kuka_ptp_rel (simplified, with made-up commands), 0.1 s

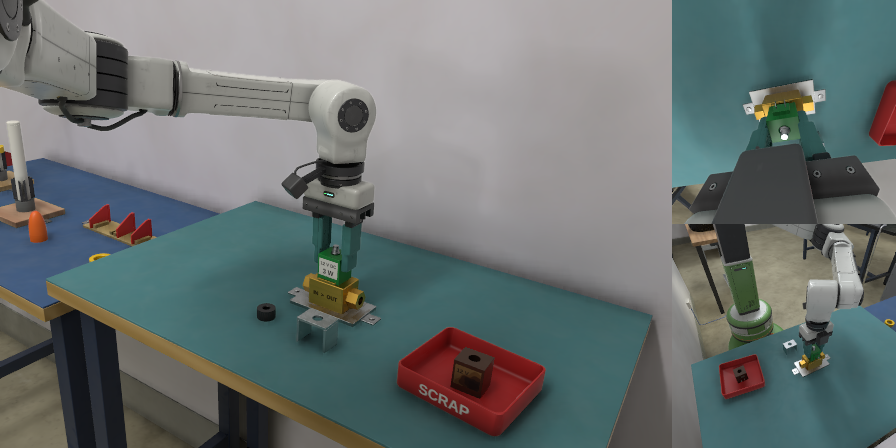R joints -49 74 93 78 -75 -84 -33, 859 55 84, 0 0 -100, 4 -100 0, 39. Torso joints 515. Camera 183 -419 460, 76 54 -36, 59 -81 5

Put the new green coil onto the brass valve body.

GRIP(51.9)
